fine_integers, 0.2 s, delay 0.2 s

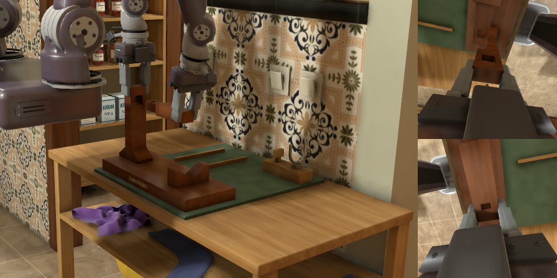R 372 -159 1077, 0 25 -97, 100 -1 0, 38. L 354 31 1109, 0 0 -100, -100 1 0, 48. Base. Camera -572 -1383 1445, 62 74 -27, 77 -64 3
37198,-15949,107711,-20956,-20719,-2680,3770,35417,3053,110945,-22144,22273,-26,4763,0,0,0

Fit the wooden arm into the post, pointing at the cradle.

35181,-15876,108738,-20873,-20687,-2582,2424,35284,3066,110484,-22153,22279,-55,3433,-2,-4,1
